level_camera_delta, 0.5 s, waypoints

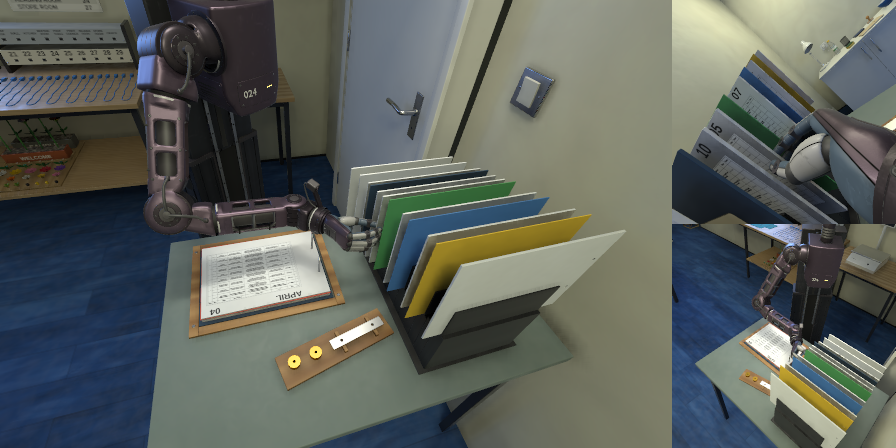R 119 478 485, 99 -4 16, 16 1 -99, 4, tips 13 31 104, 17 48 105, 4 47 105, -10 48 102, -23 49 92. Base. Camera 660, 4 70 72, 100 -6 0

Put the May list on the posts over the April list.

R487500495500500500496t501517493i500490496m500494497r500494499l500494500 B500500500
